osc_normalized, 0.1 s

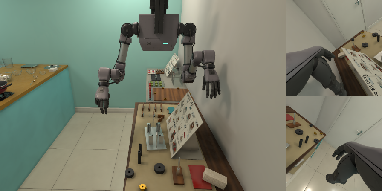R 480 -330 263, 0 0 -100, 100 0 0, 58, tips 16 13 125, 24 86 126, 5 85 125, -11 40 65, -27 38 58. L 453 280 370, 1 0 -100, -100 0 -1, 96, tips 15 12 123, 26 -105 124, 5 -106 125, -16 -106 122, -40 -102 103. Base. Camera 1426 -79 788, -91 -2 -41, -2 100 0

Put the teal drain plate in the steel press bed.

[0.000, 0.000, 0.000, 0.000, 0.000, 0.000, -0.39, 0.000, 0.000, 0.000, -0.001, -0.009, 0.006, 0.000, 0.000, 0.000, 0.000, 0.000, 0.000, 0.000, 0.000, -0.006, 0.000, 0.000, 0.000, 0.000, 0.000, 0.000, -1.00, 0.000, 0.000, 0.000, 0.000, 0.000, 0.000, 0.000, 0.000, 0.000, 0.000, 0.000, 0.000, 0.000, 0.000, 0.000, 0.000, 0.000, 0.000]
